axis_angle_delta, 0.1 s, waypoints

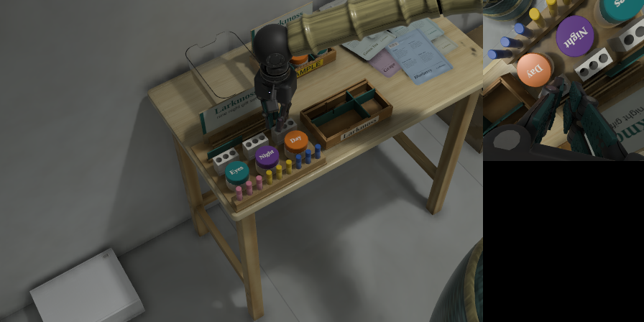R 740 164 90, -1 0 -100, 70 71 -1, 12. Camera -191 521 1324, 56 -16 -81, -35 -93 -6

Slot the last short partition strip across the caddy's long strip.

position: 0.6 7.1 0.1; rotation: 0.01 -0.02 -1.00 17.0; gripper: 1.1
